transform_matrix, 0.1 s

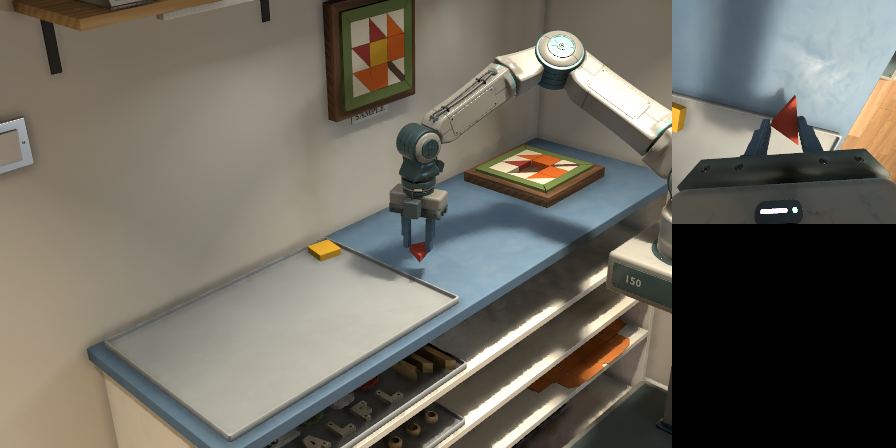R 412 -430 81, 0 -1 -100, -35 94 -1, 38. Base. Camera 1590 640 918, -60 -67 -44, -73 68 -5
matrix: -0.935 -0.354 0.004 0.412 -0.354 0.935 -0.006 -0.430 -0.002 -0.008 -1.000 0.081; gripper: 0.038
base: 0.000 0.000 0.000

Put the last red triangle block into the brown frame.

matrix: -0.979 -0.203 -0.002 0.343 -0.203 0.979 0.000 -0.446 0.001 0.001 -1.000 0.081; gripper: 0.034
